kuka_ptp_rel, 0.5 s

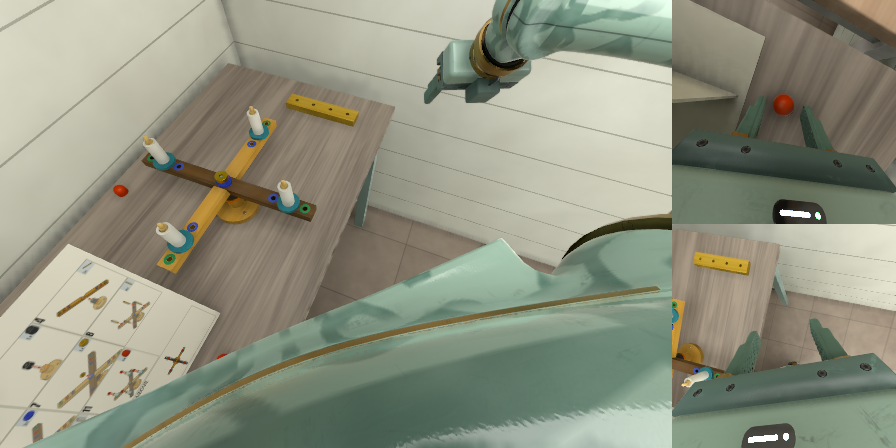R joints 79 83 -76 134 90 -97 -77, 412 -380 317, 47 -17 -86, -35 -94 -1, 68. L joints 53 83 -101 88 94 -62 -5, 226 588 30, -21 15 -96, 57 82 0, 48. Torso joints 421. Base. Camera 99 -25 639, 43 -18 -89, -39 -92 0

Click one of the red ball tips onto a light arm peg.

L: PTP_REL {A1 -1.11, A2 -1.80, A3 -0.32, A4 -2.29, A5 -0.14, A6 1.78, A7 -0.76}
